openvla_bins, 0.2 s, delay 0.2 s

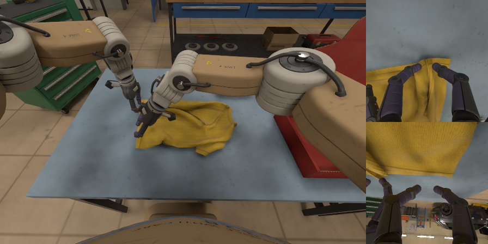R -171 23 526, -59 49 64, 4 81 -58, 25, tips 0 -20 145, 0 22 146. L -199 -74 624, 0 50 87, 0 -87 50, 22, tips 0 19 146, 0 -19 147. Base. Head 0 52. Camera 484, 0 -61 -79

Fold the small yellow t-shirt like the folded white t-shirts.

142 126 120 122 141 132 56 128 128 128 128 128 128 126 124 120 128 128 128 51 128 130 128 128 126 128 128 128 128 128 128
